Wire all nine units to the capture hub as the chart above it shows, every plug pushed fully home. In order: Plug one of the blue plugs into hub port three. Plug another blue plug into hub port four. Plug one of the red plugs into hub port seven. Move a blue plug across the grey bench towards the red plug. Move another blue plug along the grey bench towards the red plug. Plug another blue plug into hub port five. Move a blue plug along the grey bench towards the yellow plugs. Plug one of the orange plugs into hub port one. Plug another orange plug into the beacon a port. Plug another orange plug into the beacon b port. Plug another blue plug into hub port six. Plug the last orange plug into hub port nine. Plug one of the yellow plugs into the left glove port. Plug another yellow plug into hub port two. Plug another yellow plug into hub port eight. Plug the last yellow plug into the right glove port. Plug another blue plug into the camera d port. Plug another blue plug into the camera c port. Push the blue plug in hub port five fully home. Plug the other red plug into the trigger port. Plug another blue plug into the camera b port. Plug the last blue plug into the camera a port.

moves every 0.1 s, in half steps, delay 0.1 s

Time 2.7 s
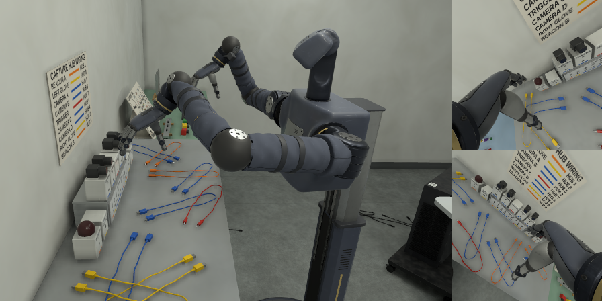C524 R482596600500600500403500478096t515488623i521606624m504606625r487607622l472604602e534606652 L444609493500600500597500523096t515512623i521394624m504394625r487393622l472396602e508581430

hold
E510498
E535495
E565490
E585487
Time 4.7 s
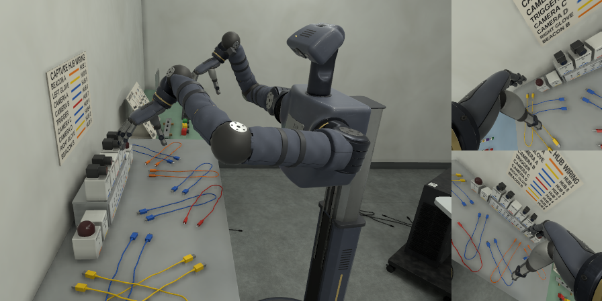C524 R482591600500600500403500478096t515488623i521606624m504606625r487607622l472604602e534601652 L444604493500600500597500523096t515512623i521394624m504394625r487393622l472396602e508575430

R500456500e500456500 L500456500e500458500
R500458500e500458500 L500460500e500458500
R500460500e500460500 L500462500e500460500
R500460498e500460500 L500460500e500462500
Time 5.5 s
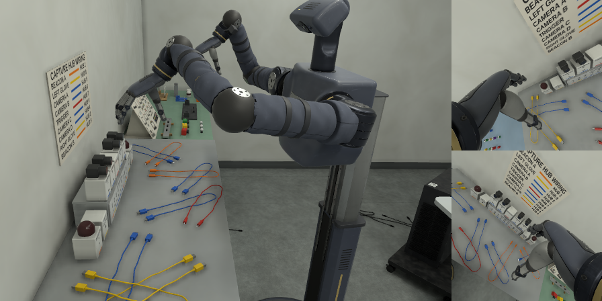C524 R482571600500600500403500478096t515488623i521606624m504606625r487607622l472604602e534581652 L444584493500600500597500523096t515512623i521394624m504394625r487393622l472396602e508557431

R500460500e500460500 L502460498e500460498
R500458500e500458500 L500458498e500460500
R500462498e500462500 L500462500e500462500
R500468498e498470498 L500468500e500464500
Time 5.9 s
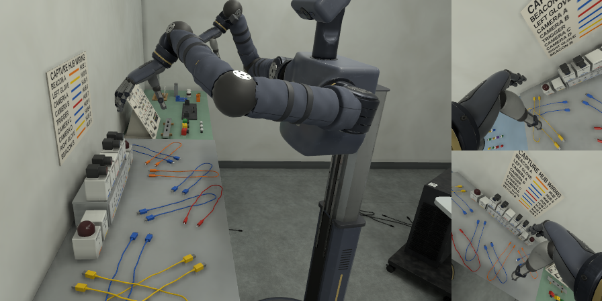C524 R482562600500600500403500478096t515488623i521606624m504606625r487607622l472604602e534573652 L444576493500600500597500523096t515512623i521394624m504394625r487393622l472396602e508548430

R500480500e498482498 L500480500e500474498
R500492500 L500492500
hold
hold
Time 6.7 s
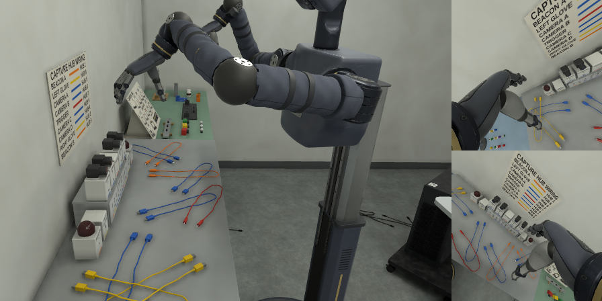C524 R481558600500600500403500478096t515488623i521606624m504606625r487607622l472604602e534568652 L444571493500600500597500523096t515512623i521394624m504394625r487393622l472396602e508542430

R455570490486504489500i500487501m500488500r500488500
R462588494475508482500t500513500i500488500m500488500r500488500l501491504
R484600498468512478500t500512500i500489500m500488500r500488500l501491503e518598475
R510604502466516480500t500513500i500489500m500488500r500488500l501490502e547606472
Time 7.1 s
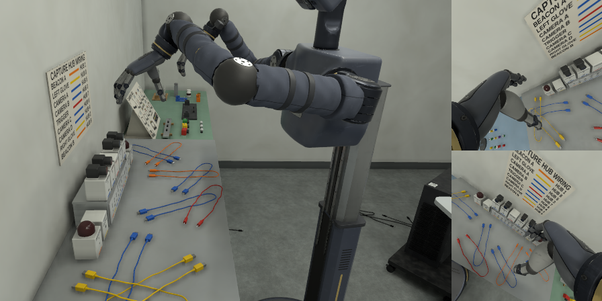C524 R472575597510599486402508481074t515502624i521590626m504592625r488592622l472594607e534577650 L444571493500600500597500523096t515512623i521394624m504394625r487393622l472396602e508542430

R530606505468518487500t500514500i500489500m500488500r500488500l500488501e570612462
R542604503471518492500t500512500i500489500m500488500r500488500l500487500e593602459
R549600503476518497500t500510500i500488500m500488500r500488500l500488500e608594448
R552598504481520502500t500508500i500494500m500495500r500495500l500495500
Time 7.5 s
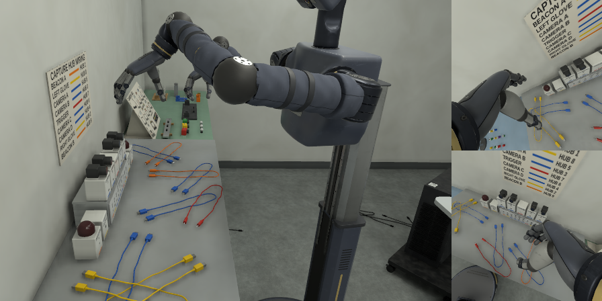C524 R479599597516591461401514492043t515518624i521576626m504576625r488576622l473578609e549601642 L444571493500600500597500523096t515512623i521394624m504394625r487393622l472396602e508542430

R556598504485520505500t500502500i500495500m500495500r500495500l500496500
R557596502488518510500t500503500
R559594501493518513500t500503499i500496499
R559590501495518513500t501513497i500492498m500496499
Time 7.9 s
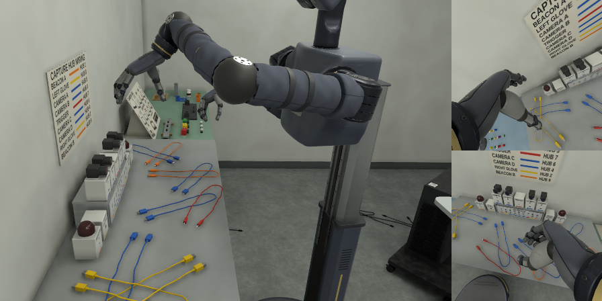C524 R491620598504586449400508505032t515523624i521569626m504570625r488570622l473572609e576620622 L444571493500600500597500523096t515512623i521394624m504394625r487393622l472396602e508542430

R551578499497514512500t500501500i500501500m500499500e611494408
R540562497500508508500i500503501e593468451
R523536499501504504500m500502500e552474479
R506512501m500501500e518492494
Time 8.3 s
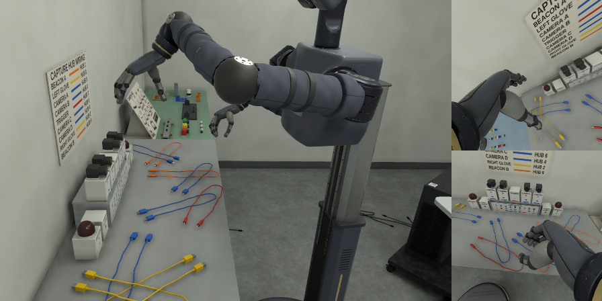C524 R501636598493585448401500514028t515526624i521569625m504568625r488570622l473572609e601620603 L445571493500600500597500523096t515512623i521394624m504394625r487393622l472396602e508542430

R498502502
hold
hold
hold
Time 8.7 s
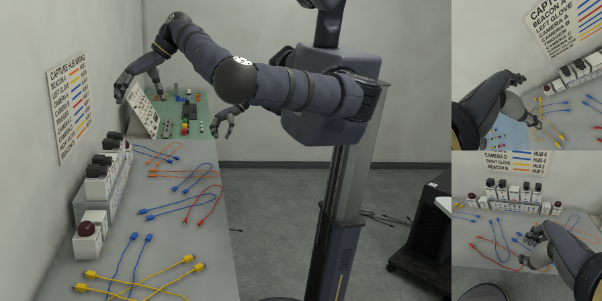C524 R501637598493585448401500514029t515525624i521569626m504569625r488570622l473572609e603619602 L444571493500600500597500523096t515512623i521394624m504394625r487393622l472396602e508542430

hold
R500498500 L500500500
hold
hold
hold
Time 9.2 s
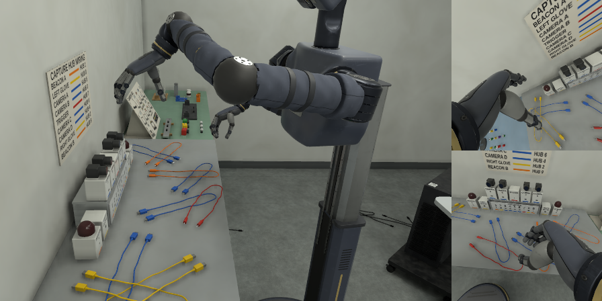C524 R501636598493585448401500514029t515525624i521569626m504569625r488570622l473572609e603619602 L444571493500600500597500523096t515512623i521394624m504394625r487393622l472396602e508542430

hold
L516480502
L530468503
R502500500 L536492504
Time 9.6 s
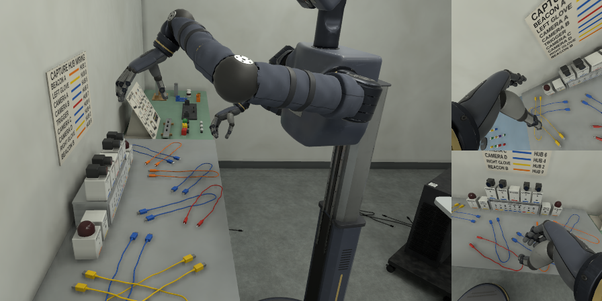C524 R501636598493585448401500514029t515525624i521569626m504569625r488570622l473572609e603619602 L446568493500600500597500523096t515512623i521394624m504394625r487393622l472396602e508541430

L534524502
L520524500
L504508499
hold
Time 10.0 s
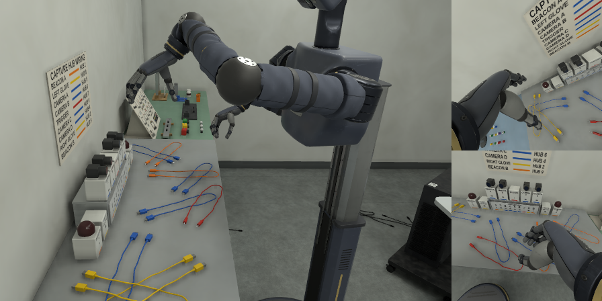C524 R502636598493585448401500514029t515525624i521569626m504569625r488570622l473572609e603619602 L452571494499600500597501523096t515512623i521394624m504394625r487393622l472396602e509542427

hold
hold
L502502502502500498500
L505506507505500497500
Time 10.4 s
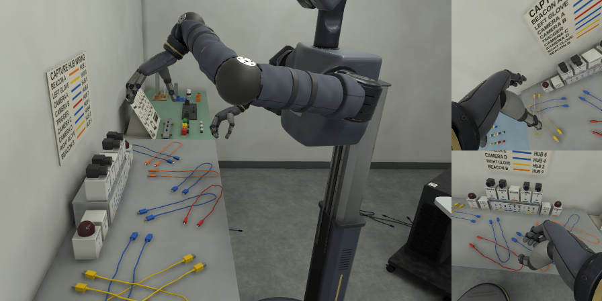C524 R501636598493585448401500514029t515525624i521569626m504569625r488570622l473572609e603619602 L452571494500600500597500523096t515512623i521394624m504394625r487393622l472396602e509542427

L508512512512500494500
L512516521518502492500
L518520529523502489500
L525522536528500484500
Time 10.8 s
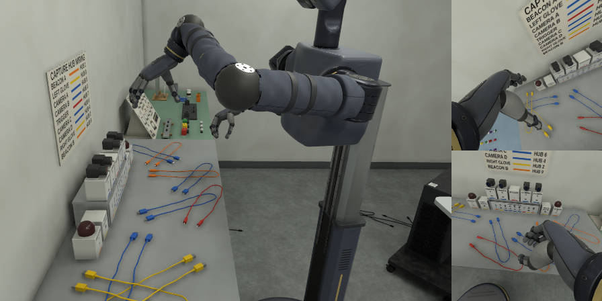C524 R501636598493585448401500514029t515525624i521569626m504569625r488570622l473572609e603619602 L454574498505599511597493521096t515512623i521394624m504394625r487393622l472396602e509545427

L528524541535498481500
L533524546540498478500
L538518550545496473500
L544512551550494468500
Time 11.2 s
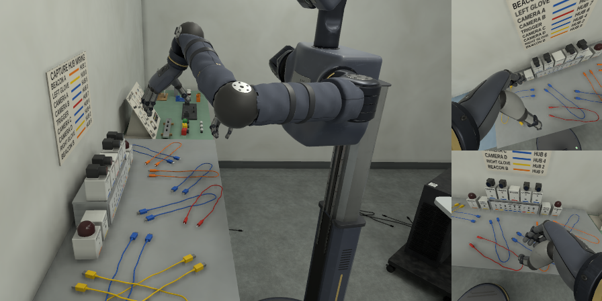C524 R501636598493585448401500514029t515525624i521569626m504569625r488570622l473572609e603619602 L462579509520590538594472518096t515512623i521394624m504394625r487393622l472396602e508554426

L548504552553494463500
L550494552557492457500
L551482546562488452500
L549470538563486448500
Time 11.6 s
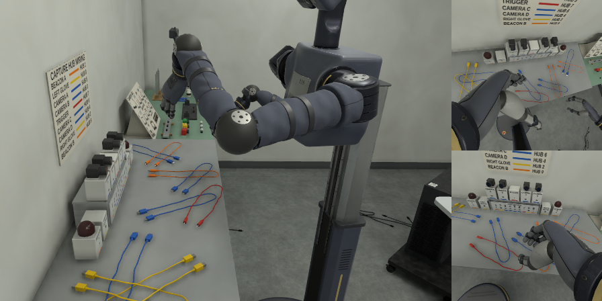C524 R501636598493585448401500514029t515525624i521569626m504569625r488570622l473572609e603619602 L473577522539558572580441504096t515512623i521394624m504394625r487393622l472396602e510568425

L541458526564486443500
L534448512568484435500
L526440495569484431500
L515436479568486427500
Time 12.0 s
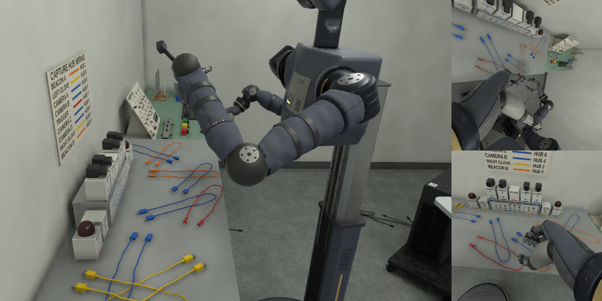C524 R501636598493585448401500514029t515525624i521569626m504569625r488570622l473572609e603619602 L482565528541495591547416475096t515512623i521394624m504394625r487393622l472396602e516585423

L503436458567486421500
L490440436568488417500
L479450418570490415500
L469464399571492411500
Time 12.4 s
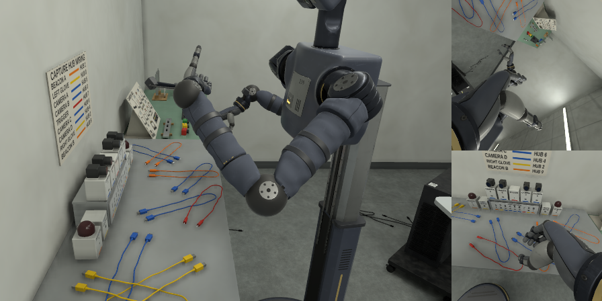C524 R501636598493585448401500514029t515525624i521569626m504569625r488570622l473572609e603619602 L480549516508434575501425434096t515512623i521394624m504394625r487393622l472396602e528603422

L465480383571496411500
L461500370573498414500
L462520360575502414500
L467540355574504416500
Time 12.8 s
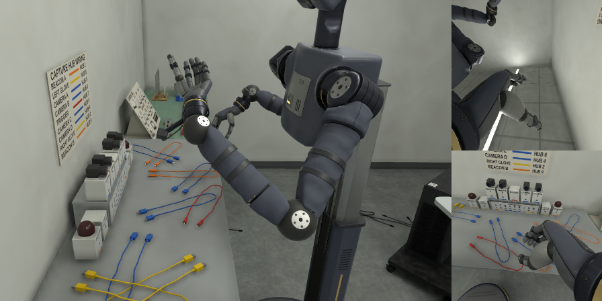C524 R501636598493585448401500514029t515525624i521569626m504569625r488570622l473572609e603619602 L470545488452418531470483406096t515512623i521394624m504394625r487393622l472396602e547618421

L475558355575504420500
L487574358578506425500
L498588362579506430500
L510596371578506433500
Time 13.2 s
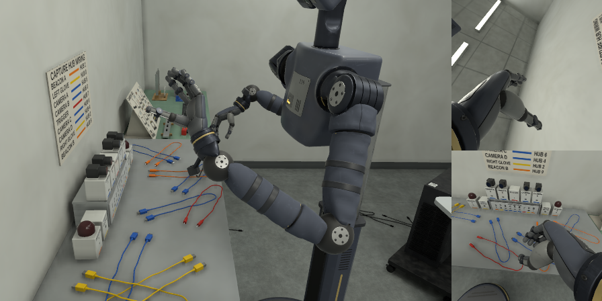C524 R501636598493585448401500514029t515525624i521569626m504569625r488570622l473572609e603619602 L464561454412454495476554419096t515512623i521394624m504394625r487393622l472396602e569627422

L523600380578504437500
L533602389577502441500
L544602397574500445500
L552600405571496450500
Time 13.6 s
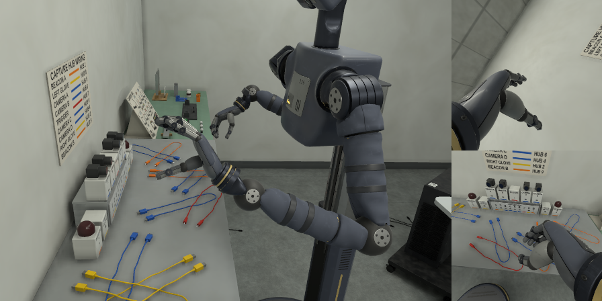C524 R501636598493585448401500514029t515525624i521569626m504569625r488570622l473572609e603619602 L470585428401506486511593466096t515512623i521394624m504394625r487393622l472396602e593628424

L560594415568494454500
L566588427563492455500
L569582438557490455500e577468505
L571572446552490458500e568466507
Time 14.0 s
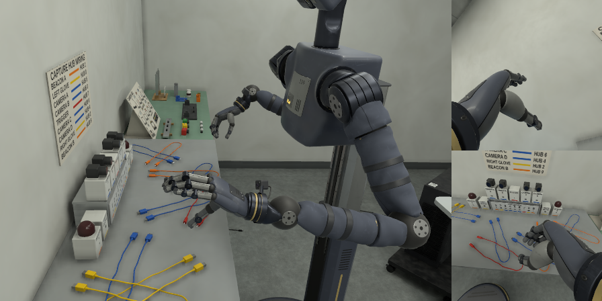C524 R501636598493585448401500514029t515525624i521569626m504569625r488570622l473572609e603619602 L484607410411545496544588515096t515512623i521394624m504394625r487393622l472396602e613622424

L571562458548490461500e562464506
L571554469545492463500e557462502
L568544478540494466500e551462501
L565534486536494469500e545462500
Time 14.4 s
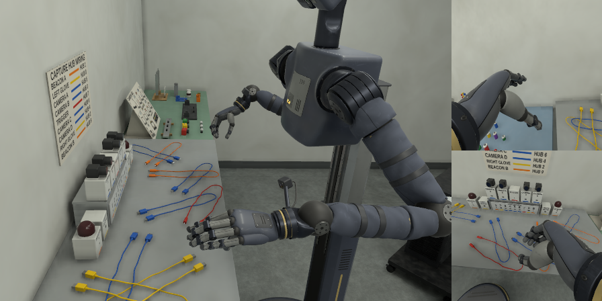C524 R501636598493585448401500514029t515525624i521569626m504569625r488570622l473572609e603618602 L501621402427568512564560547096t515512623i521394624m504394625r487393622l472396602e627614425

L559528493533494472500e539464499
L554522498528496476500e533466499
L547516502525498479500e527468498
L540510505523498481500e523470497
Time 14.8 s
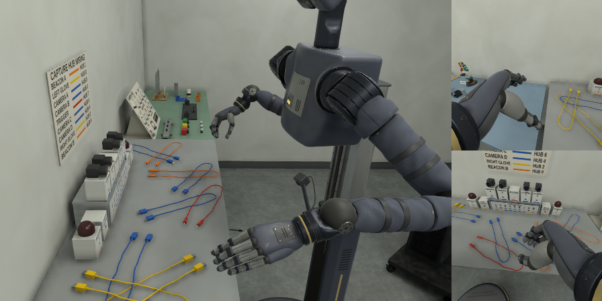C524 R501636598493585448401500514029t515525624i521569626m504569625r488570622l473572609e603619602 L514627402441576528572533561096t515512623i521394624m504394625r487393622l472396602e636606425

L534508505518498484500e517474496
L528506504513500487500e515478497
L522502503510500490500
L514500503508500494500
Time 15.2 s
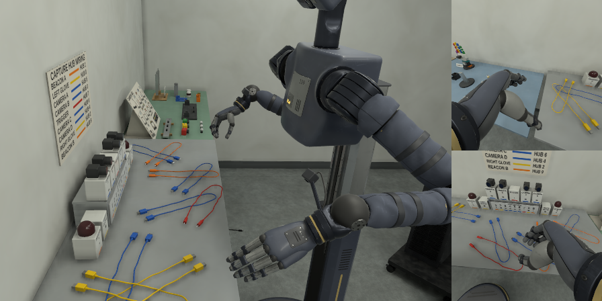C524 R501636598493585448401500514029t515525624i521569626m504569625r488570622l473572609e603619602 L522629403450578537574517565096t515512623i521394624m504394625r487393622l472396602e641600424

L508502502505500497500
hold
L500500500
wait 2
L473516494500500498500t500492501i500508501m500508500r500508500l500506503
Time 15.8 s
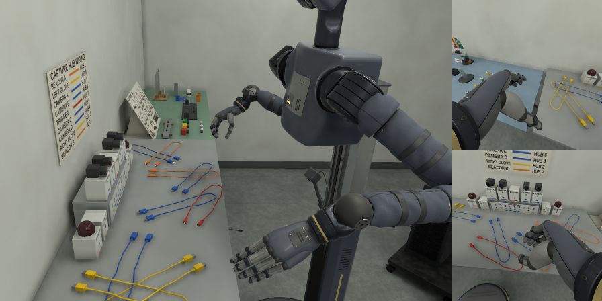C524 R501636598493585448401500514029t515525624i521569626m504569625r488570622l473572609e603618602 L523629404451578539574513566096t515512623i521394624m504394625r487393622l472396602e642598424

L448532486503502497500t500489501i500512501m500512500r500512500l500509505
L449534482509506488500t500488501i500513501m500512500r500512500
L472526490513510478500t500488500i500511500m500512500r500512500l501506503
L528510514507510479500t500488500i500512500m500512500r500512500l501509503
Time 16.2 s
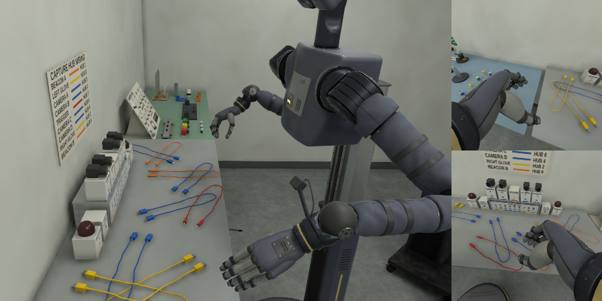C524 R501636598493585448401500514029t515525624i521569626m504569625r488570622l473572609e603618602 L515634402456578543576507564081t515502624i521406625m504405625r488404622l472403606e633601416

L581496541497510485500t500488500i500511500m500512500r500512500l501510502e554484543
L602490556492510492500t500488500i500511500m500512500r500512500l500511501e569514595
L598492559491508496500t500489500i500512500m500512500r500512500l500512500e560532624
L583500551490506498500t500490500i500511500m500512500r500511500l500512500e545532629
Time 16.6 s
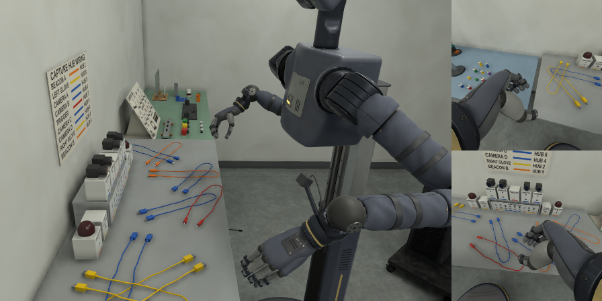C524 R501636598493585448401500514029t515525624i521569626m504569625r488570622l473572609e603619602 L529635408469583547581497559053t515488624i521420626m504419625r488419622l473415609e641599423

L563504539492504498500t500492500i500506500m500505500r500505500l500505500e530524615
L534504520t500498500i500503500m500504500r500504500l500505500e513514569
L511502507t500497500e503504521
Lt500495499i500505499m500503499
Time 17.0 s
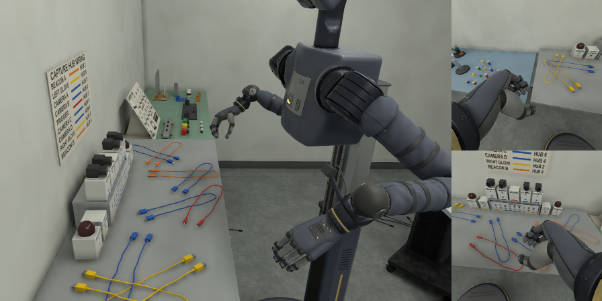C524 R501636598493585448401500514029t515525624i521569626m504569625r488570622l473572609e603618602 L543636417471586543582500557033t515477624i521430626m504429625r488429622l473425609e647604446

Lt500498500i500501500m500501500
hold
L500500500i500498500 B500500496
B500500488
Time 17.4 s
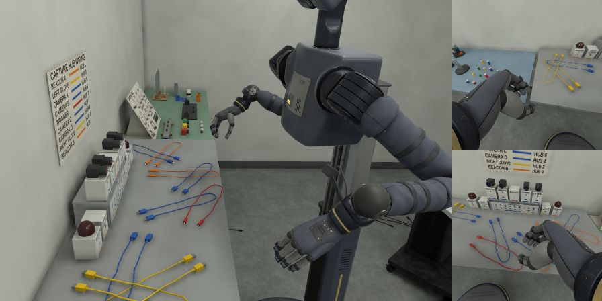C524 R501636598493585448401500514029t515525624i521569626m504569625r488570622l473572609e603618602 L543636417471586543583499556029t515475624i521432625m504431625r488430622l473428609e647604446

B500500479
B500500471
B500500463
L498500502 B500500456
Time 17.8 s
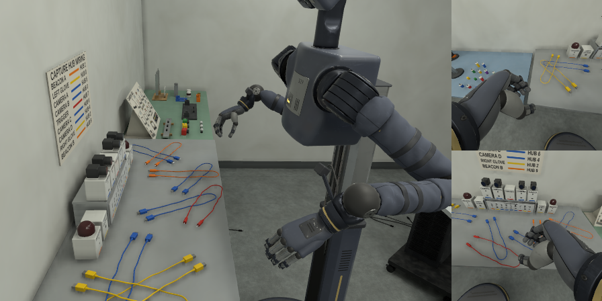C524 R506636603490585449402500520029t515525624i521569626m504569625r488570622l473572609e608618601 L537636420474586545586499551030t515476624i521431625m504431625r488430622l473428609e643604443

R502500502 B500500450
B500500443
B500500437
B500500433
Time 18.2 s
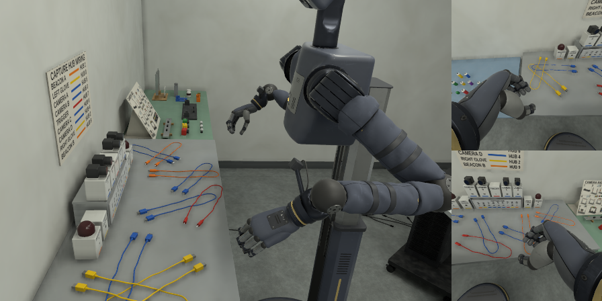C524 R519636614482585451406500535029t515525624i521569626m504569625r488570622l473572609e620618597 L521636429481586548593499538030t515476624i521431625m504431625r488430622l473428609e630604435

B500500429
L500500500500502500500 B500500425
B500500422
B500500420
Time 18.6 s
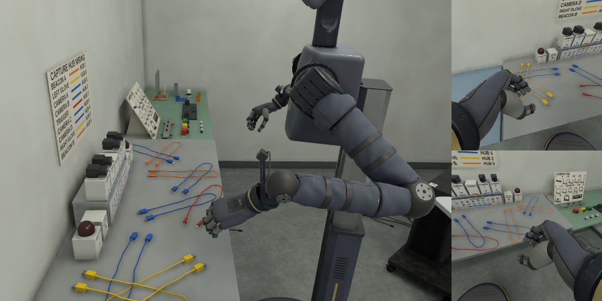C524 R541636627472585456416500555029t515525624i521569626m504569625r488570622l473572609e635618588 L503636445492586551599499516030t515476624i521431625m504431625r488430622l473428609e610604427

B500500419
B500500420
B500500421
B500500422
